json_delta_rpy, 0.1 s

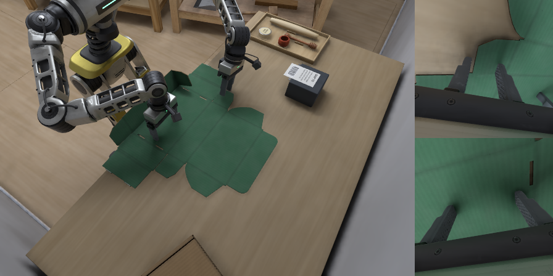R 461 -190 915, 1 0 -100, 0 -100 0, 95. L 554 65 927, 0 -29 -96, 1 -96 29, 40. Base. Camera 886 -568 1696, -30 45 -84, 84 55 0

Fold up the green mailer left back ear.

{"left": {"position": {"x": -0.4, "y": -7.5, "z": 10.0}, "rotation": {"roll": -2.3, "pitch": -0.2, "yaw": 0.0}}}
